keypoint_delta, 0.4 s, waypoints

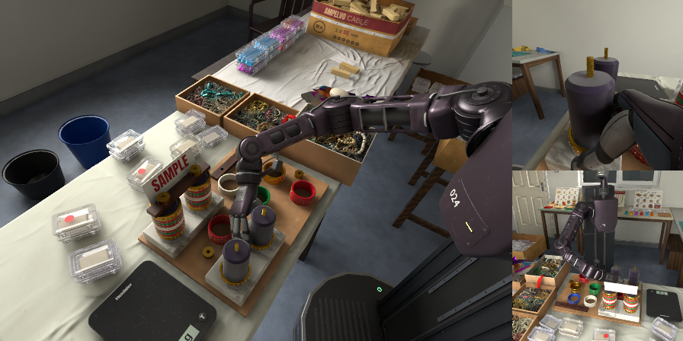R 53 629 379, 47 77 -44, -61 -8 -79, 79, tips 15 -6 104, 18 88 105, 3 84 105, -11 90 102, -24 87 87. Base. Camera 693, 6 73 68, 100 -8 0

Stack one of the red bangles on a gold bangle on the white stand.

R500475500498499496502501504t498499501i500497501m500502500r500496500l500498501 B500499500
